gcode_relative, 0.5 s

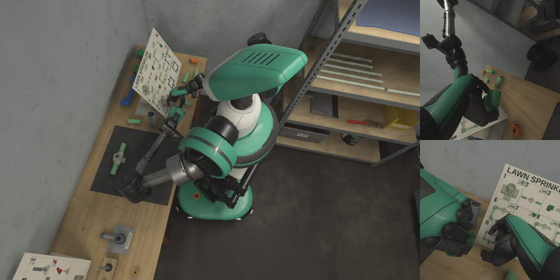R 387 -89 97, 2 38 -93, 92 36 17, 24, tips 15 20 124, 15 74 126, 7 44 74, -10 40 66, -22 39 59. L 340 -38 99, 45 -24 -86, 10 97 -21, 24, tips 15 -20 124, 15 -73 125, 6 -45 63, -10 -42 56, -22 -42 51. Base. Camera -114 503 1305, 17 -39 -90, -85 -52 7

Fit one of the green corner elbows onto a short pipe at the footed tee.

T1 G91 G1 X0.0 Y0.0 Z0.0 A0.0 B0.0 C0.0 S24.2
T2 G91 G1 X0.0 Y0.0 Z0.0 A0.0 B0.0 C0.0 S8.1
M100 (base) -21.6 56.5 -0.4
